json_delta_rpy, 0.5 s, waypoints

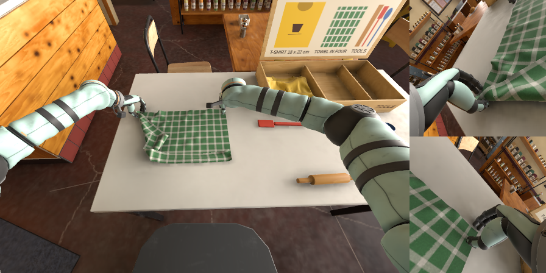R 638 -77 772, -1 0 -100, 100 1 -1, 24, tips 12 21 104, 18 57 105, 3 58 105. L 618 280 772, 0 0 -100, -88 47 0, 24, tips 12 -21 104, 18 -57 105, 3 -57 105. Base. Head 0 46. Camera 178 1 1281, 53 0 -85, 0 -100 0

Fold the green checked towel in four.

{"right": {"position": {"x": 0.2, "y": -0.3, "z": -2.7}, "rotation": {"roll": 0.0, "pitch": -0.1, "yaw": 0.0}, "grip": 0.13, "thumb": {"thumb_x": 0.2, "thumb_y": 5.9, "thumb_z": 0.1}, "index": {"index_x": 0.0, "index_y": -8.1, "index_z": 0.1}, "middle": {"middle_x": 0.0, "middle_y": -9.1, "middle_z": 0.1}}, "left": {"position": {"x": -0.2, "y": 0.0, "z": -2.2}, "grip": 0.01, "thumb": {"thumb_x": 0.1, "thumb_y": -5.2, "thumb_z": 0.2}, "index": {"index_x": -0.1, "index_y": 7.0, "index_z": 0.1}, "middle": {"middle_x": 0.0, "middle_y": 9.0, "middle_z": 0.1}}, "base": {"forward": 0.1, "left": 0.2, "turn_left": 0.0}}
